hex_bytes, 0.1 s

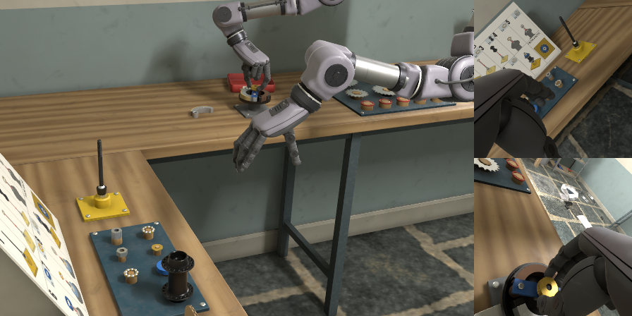R 87 657 1916, 0 100 0, 89 0 -45, 22, tips 16 28 124, 22 66 126, 5 64 125, -12 43 56, -28 40 51. L 88 564 1188, 0 100 0, 99 0 13, 96, tips 15 12 123, 26 -105 124, 5 -106 125, -16 -106 122, -40 -102 103. Base. Camera 1524, 2 43 90, 100 -5 0

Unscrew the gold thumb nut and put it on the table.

8008008008007FE8ACC34800800800800800800800800800800800800800800800800800800800800800000800800800800800800800800800800800800800800800800800800
